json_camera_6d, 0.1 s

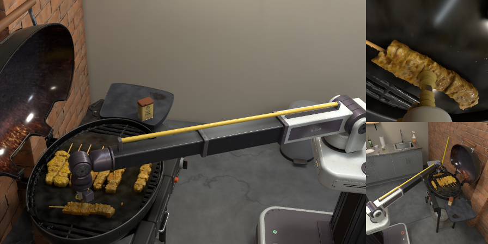R -341 290 1592, -6 80 60, 71 -39 59, 0. Camera 1238, 5 -80 -60
{"arm": {"position": [-0.341, 0.290, 1.592], "rotation": [-0.703, -0.459, 0.544, 0.709, -0.389, 0.588], "gripper": 0.000}}

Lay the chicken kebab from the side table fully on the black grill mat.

{"arm": {"position": [-0.341, 0.290, 1.592], "rotation": [-0.703, -0.457, 0.545, 0.709, -0.392, 0.586], "gripper": 0.000}}
